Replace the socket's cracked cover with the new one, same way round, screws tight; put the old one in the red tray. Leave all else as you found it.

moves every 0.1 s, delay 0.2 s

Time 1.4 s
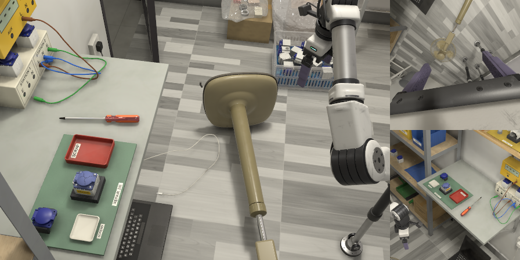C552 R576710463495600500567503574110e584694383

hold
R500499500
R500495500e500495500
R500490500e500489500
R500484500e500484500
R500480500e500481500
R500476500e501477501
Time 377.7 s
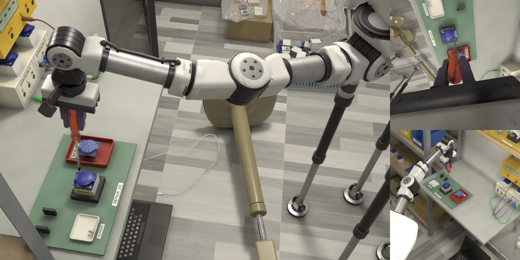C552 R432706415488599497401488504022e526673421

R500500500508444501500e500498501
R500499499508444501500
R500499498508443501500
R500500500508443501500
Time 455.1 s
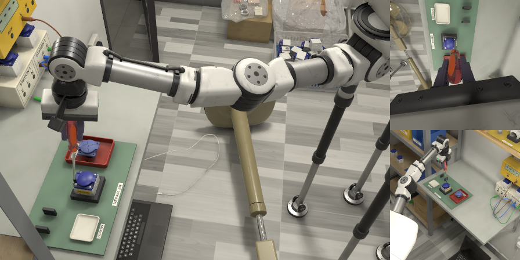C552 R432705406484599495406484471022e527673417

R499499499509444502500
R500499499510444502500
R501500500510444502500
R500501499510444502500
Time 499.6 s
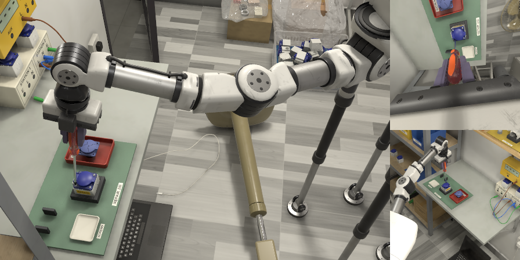C552 R432708405483598495597516484022e528675414

R498511500499505499500
R498511500500505499500
R498511499500504499500
R498511499500504499500
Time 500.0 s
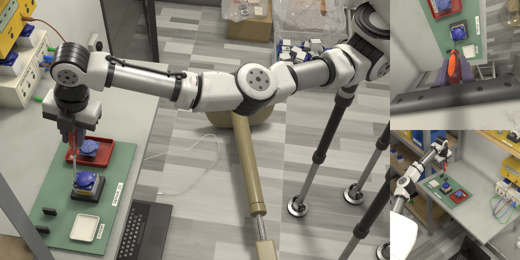C552 R432708405483598495596515479022e528675415

R498511500499505499500
R498511500499507499500
R498511499499509499500
R498511499499511499500
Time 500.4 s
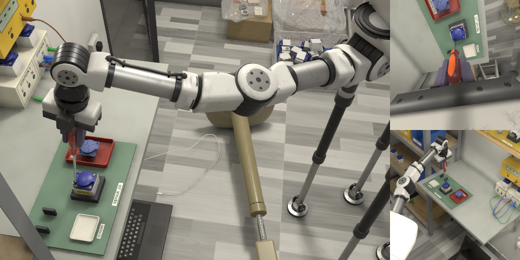C552 R432708405483598495595515473022e528675415

R497511499498512499500
R497511500498512498500
R497511500498511499500
R498511499498511499500
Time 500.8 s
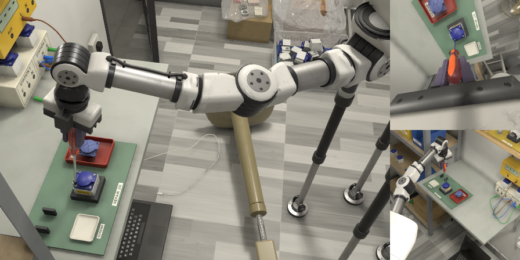C552 R432708405483598495590513458022e528675415

R498511499499511499500
R498511499499511499500
R498511500498511499500
R498511500499509499500
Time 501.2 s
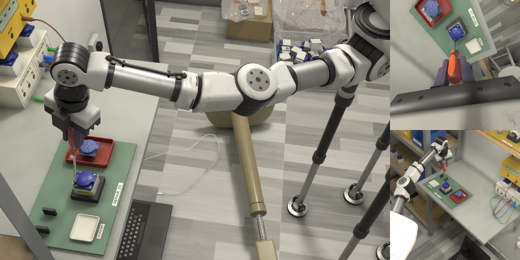C552 R432708405483598495583512446022e528675415

R497511499499506499500
R497511499500505499500
R498511500499504499500
R498511500499504499500
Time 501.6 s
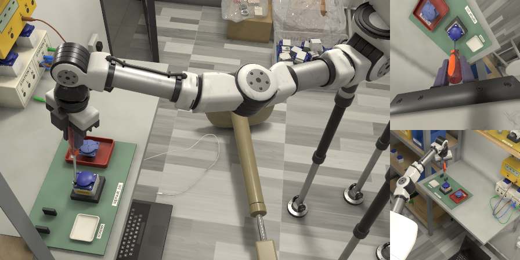C552 R432708405483598495577510437022e528675415

R498511499499505499500
R498511499500507499500
R498511499499510499500
R497511499498511499500
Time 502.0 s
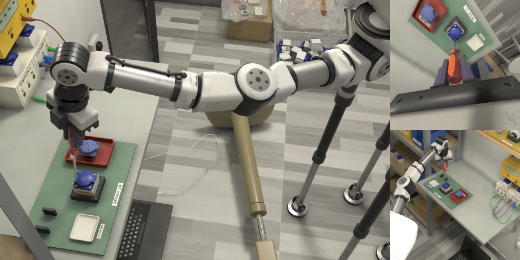C552 R432708405483598495574509434022e528675415

R497511500498511498500
R497511500498511499500
R499502500500499500500
R499502499
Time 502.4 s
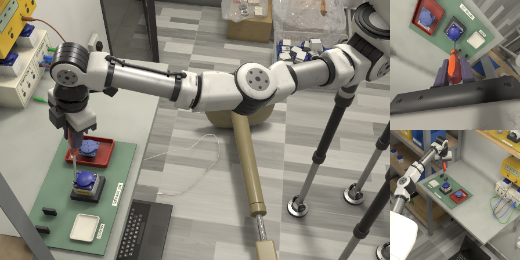C552 R432708405484599495564507423022e528675416

hold
R499502500500500500500
hold
R499501500
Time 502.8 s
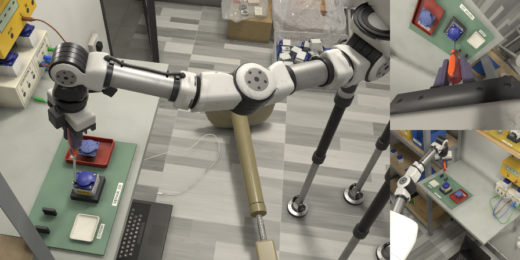C552 R432708405484599495566507425022e528675416

R499496500
R500490501499503501500
R502484504497511503500
R506481507495519504500
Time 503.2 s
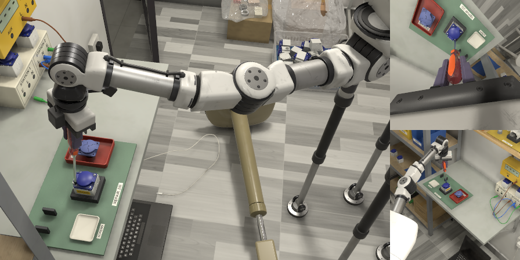C552 R432707405484599496566507425022e528674416

R508485511493529506500
R510492515491537507500e522508466
R511497517489541507500
R511499517487541507500
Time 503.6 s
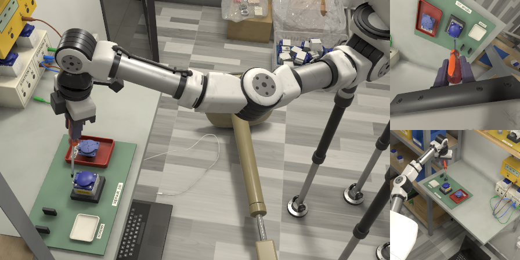C552 R433701408477597494545505411022e532675409

R510500517486541508500
R510502517484540508500e521511477
R510503516483540508500e520507479
R511504517482539508500e519507481
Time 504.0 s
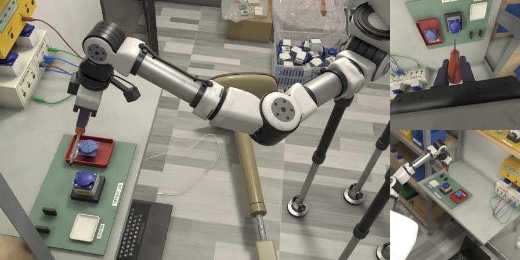C552 R438700416462592494481486403022e542680395

R510505517480538508500e517508484
R510507517478537508500e517508485
R509507516477537508500e517506486
R509507516476536508500e515504488
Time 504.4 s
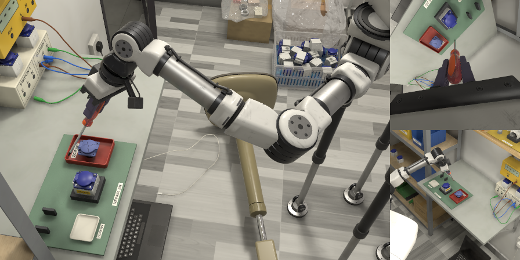C552 R442702423449586495437459434022e550683388

R509510515475535508500e515503489
R508511516474534508500
R508512516472533508500
R508512516471532508500
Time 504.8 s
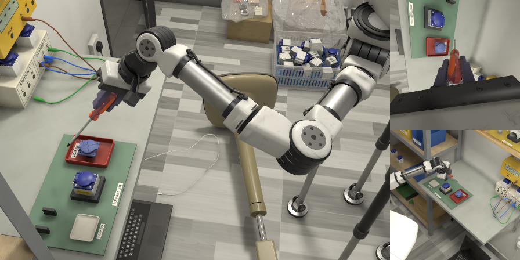C552 R446706429437578495423437491022e556685383

R507513516470531508500e513496492
R506514515469530509500e511492494
R506515515468529509500
R506516515467527509500
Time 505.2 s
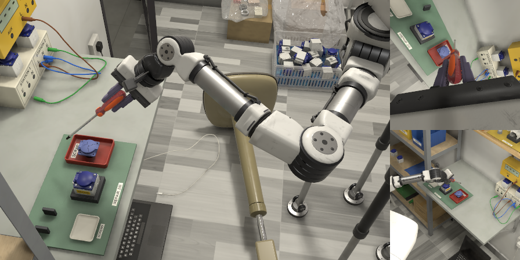C552 R448710435428570496436437544022e560684381

R505519517466526509500
R505522519466524510500
R504528522468521513500
R504534525472517516500
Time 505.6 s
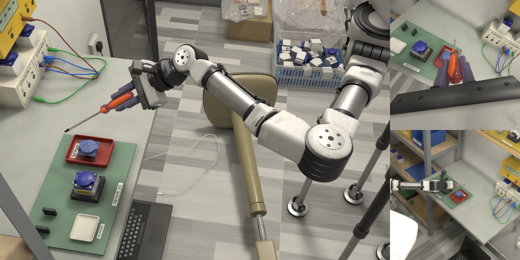C552 R451718442417556496474468591022e563680380

R502539527481511518500
R500541528490506519500
R498543528496502519500
R497544528499501519500
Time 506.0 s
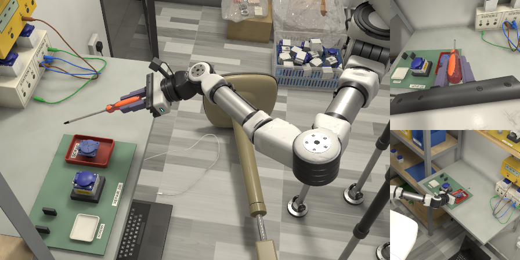C552 R452730451408538498497498600022e560690381

R496544526500500517500
R496543522500500515500e495553525
R497539516500500511500
R498533510499501507500
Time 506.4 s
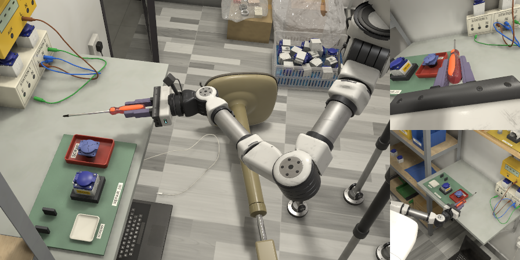C552 R451751465401511500500501600022e556723391

R499523504
R499514501500500501500
R500507500
hold
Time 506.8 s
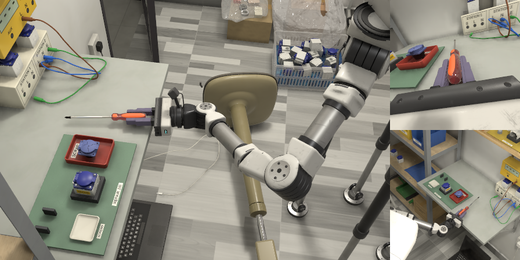C552 R450762468400502501501501600022e556731396

hold
hold
R500500499
R500503500
R500505500
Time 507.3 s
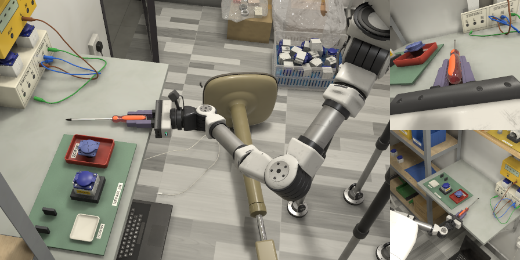C552 R450764468400502501501501600022e556732396

R500506500
R500500500
hold
hold
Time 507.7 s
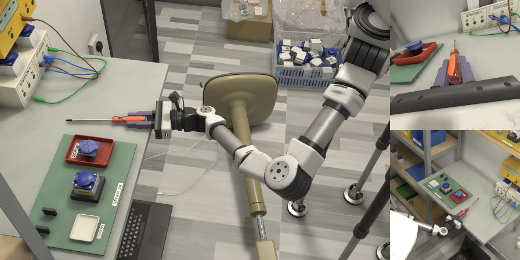C552 R450765469400502501501501600022e556732397

hold
hold
hold
R499500499500500500527
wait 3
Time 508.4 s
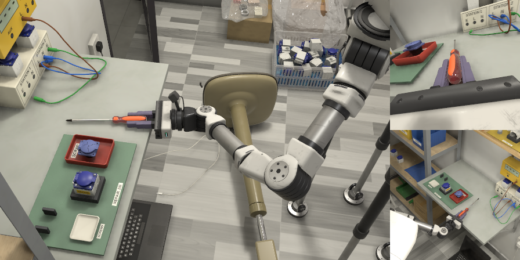C552 R450765469400502501501501600022e556732397

hold
hold
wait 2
R504499500500500501500
R509497500500500501511
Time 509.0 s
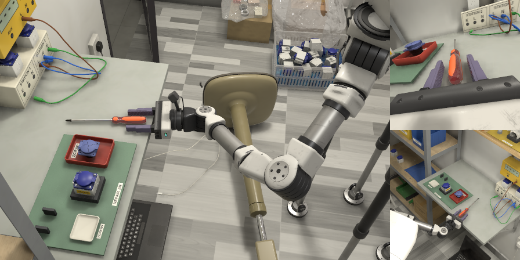C552 R450765468400502501501501600049e556732397

R516494500
R522491500
R528487500
R531482500
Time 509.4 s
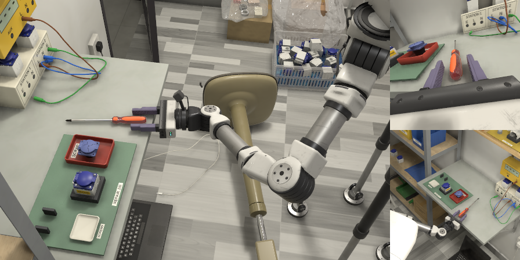C552 R456763468400501501501501600060e559732394

R531480500
R529480500
R522484500
R515489500
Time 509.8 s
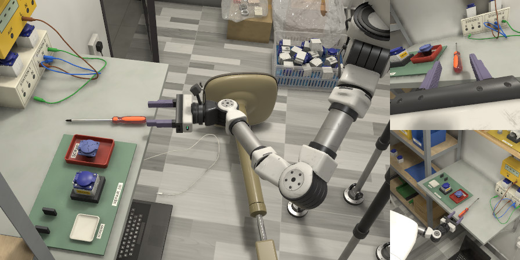C552 R467756468400501501501501600060e564730390

R507495500
hold
hold
hold
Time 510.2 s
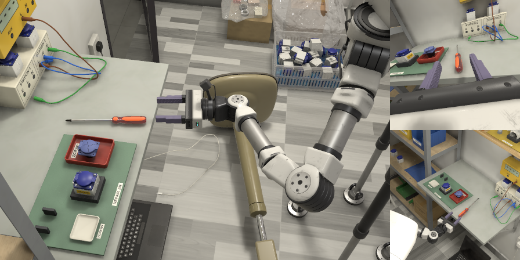C552 R473752468400501500500501600060e567728387

R500499500
hold
hold
hold
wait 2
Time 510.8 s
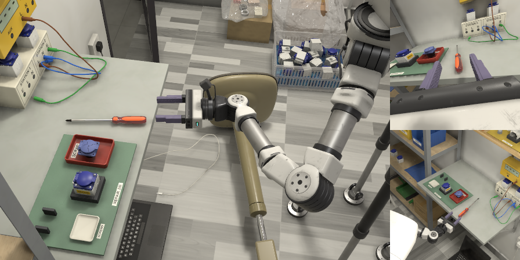C552 R473752468400501500500501600060e567728387

hold
hold
hold
hold
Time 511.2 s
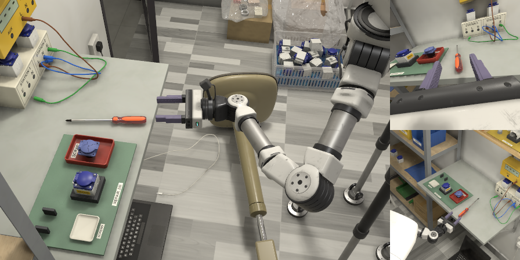C552 R473752468400501500500501600060e567728387

hold
hold
hold
hold
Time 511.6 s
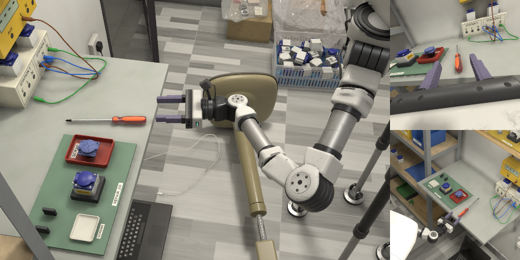C552 R473752468400501500500501600060e567728387

done
